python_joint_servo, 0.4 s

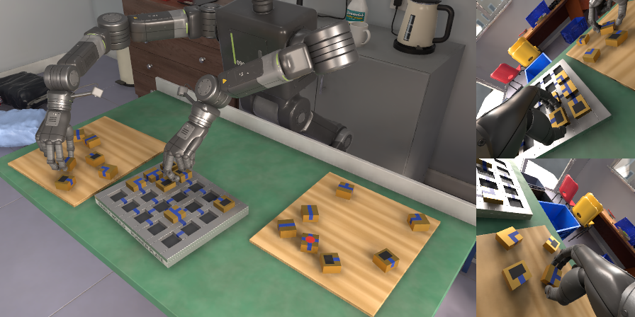R joints 101 28 -98 62 97 -47 -4, 695 -135 32, 0 0 -100, 80 59 0, 39, tips 15 20 124, 24 74 126, 6 74 125, -10 41 66, -22 39 59. L joints -50 144 50 117 60 -54 92, 523 146 45, 1 0 -100, -100 2 -1, 31, tips 15 -22 125, 24 -69 126, 6 -68 124, -10 -43 56, -22 -42 51. Torso joints 182. Base. Camera 1071 874 704, -59 -57 -57, -69 72 0
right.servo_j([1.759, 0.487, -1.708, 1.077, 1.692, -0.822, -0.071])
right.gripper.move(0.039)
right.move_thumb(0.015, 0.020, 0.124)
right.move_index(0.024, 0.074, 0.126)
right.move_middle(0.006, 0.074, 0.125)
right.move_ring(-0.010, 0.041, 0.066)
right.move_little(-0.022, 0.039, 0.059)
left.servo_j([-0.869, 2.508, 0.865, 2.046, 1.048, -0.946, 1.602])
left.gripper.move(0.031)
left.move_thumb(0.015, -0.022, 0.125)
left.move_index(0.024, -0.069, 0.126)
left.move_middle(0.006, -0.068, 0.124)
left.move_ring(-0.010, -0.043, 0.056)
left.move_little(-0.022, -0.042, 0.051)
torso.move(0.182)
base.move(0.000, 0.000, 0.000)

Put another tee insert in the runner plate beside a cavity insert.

right.servo_j([1.759, 0.485, -1.707, 1.072, 1.693, -0.823, -0.075])
right.gripper.move(0.032)
right.move_thumb(0.015, 0.025, 0.124)
right.move_index(0.024, 0.072, 0.126)
right.move_middle(0.006, 0.072, 0.125)
right.move_little(-0.021, 0.039, 0.059)
left.servo_j([-0.874, 2.509, 0.862, 2.040, 1.060, -0.940, 1.594])
left.gripper.move(0.037)
left.move_thumb(0.015, -0.019, 0.125)
left.move_index(0.024, -0.072, 0.126)
left.move_middle(0.006, -0.072, 0.125)
left.move_ring(-0.011, -0.043, 0.056)
left.move_little(-0.021, -0.041, 0.051)
